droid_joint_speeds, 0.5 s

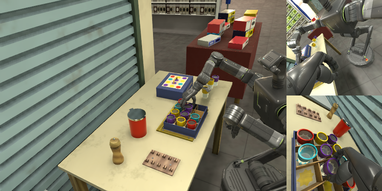R joints 124 37 -105 103 78 -62 56, 559 -104 98, 2 -1 -100, 96 26 2, 50, tips 15 14 124, 24 78 125, 6 79 125, -10 42 56, -22 42 51. L joints 119 62 -83 89 139 -108 -74, 402 298 192, 0 0 -100, 47 88 0, 10, tips 14 -35 124, 24 -59 125, 6 -59 125, -10 -40 66, -22 -39 60. Torso joints 194. Base. Camera 814 1123 970, 4 -85 -52, -100 1 -8

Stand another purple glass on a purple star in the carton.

[-0.03, 0.01, -0.01, 0.02, -0.05, 0.02, 0.03, 0.63, 0.000, 0.000, 0.000, 0.000, 0.000, 0.000, 0.000, 0.000, 0.000, 0.000, 0.000, 0.000, 0.000, 0.000, 0.000, 0.00, 0.00, 0.00, 0.00, 0.00, 0.00, 0.00, 0.90, 0.000, 0.000, 0.000, 0.000, 0.000, 0.000, 0.000, 0.000, 0.000, 0.000, 0.000, 0.000, 0.000, 0.000, 0.000, 0.000, 0.000, 0.000, 0.000]
